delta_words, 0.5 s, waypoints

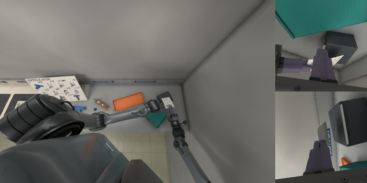R 282 803 150, -10 22 97, 5 98 -22, 0. L 187 780 147, 40 90 14, -33 0 95, 0. Base. Camera 952, 0 94 35, 100 0 0

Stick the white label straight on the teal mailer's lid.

R left 99 down 2 near 43 cw 32 tipleft 1 open 4 L left 1 tipaway 0 open 2 B500500500
